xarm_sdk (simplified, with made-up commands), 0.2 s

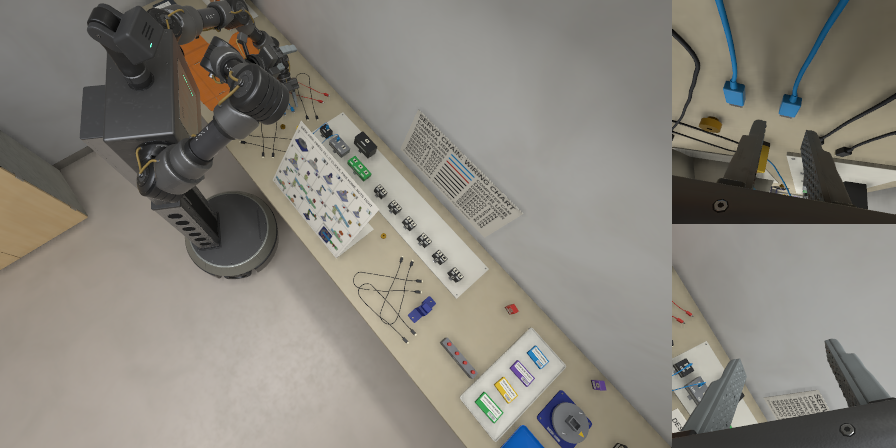R 447 128 1403, 69 58 -42, 52 0 85, 72. L 468 398 817, 17 -64 -75, 97 26 0, 33. Base. Camera 405 -735 2284, 11 31 -94, 98 -17 6
right.set_servo_cartesian([447.5, 127.7, 1402.5, 116.5, -18.0, 121.3])
right.set_gripper_position(553)
left.set_servo_cartesian([467.9, 398.3, 817.0, -179.8, 41.7, 104.9])
left.set_gripper_position(253)
base.move(0.0, 0.0, 0.0)

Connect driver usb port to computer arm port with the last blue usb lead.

right.set_servo_cartesian([447.4, 127.9, 1402.5, 116.5, -18.0, 121.3])
left.set_servo_cartesian([468.2, 394.9, 802.7, -179.9, 41.6, 104.9])
base.move(0.1, 0.0, 0.0)
